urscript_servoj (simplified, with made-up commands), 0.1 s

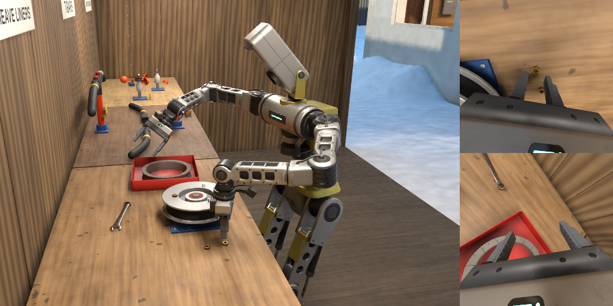R joints 95 73 -97 111 -119 52 -5, 541 -330 170, 71 5 -71, 58 -61 54, 90. L joints 78 52 -85 95 -98 86 10, 469 261 49, 0 0 -100, 55 83 -1, 32. Torso joints 420. Base. Camera 1026 1362 753, -44 -84 -33, -89 46 0
right: servoj([1.6559, 1.2785, -1.6904, 1.9410, -2.0856, 0.9001, -0.0813])
right: rq_move(46)
left: servoj([1.3573, 0.9012, -1.4906, 1.6522, -1.7038, 1.4946, 0.1678])
left: rq_move(181)
set_torso([0.420])
set_base([0.000, 0.000, 0.0000])

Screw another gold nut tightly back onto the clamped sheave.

left: servoj([1.3507, 0.8989, -1.4942, 1.6529, -1.7133, 1.4876, 0.1758])
set_base([0.000, 0.000, -0.0001])
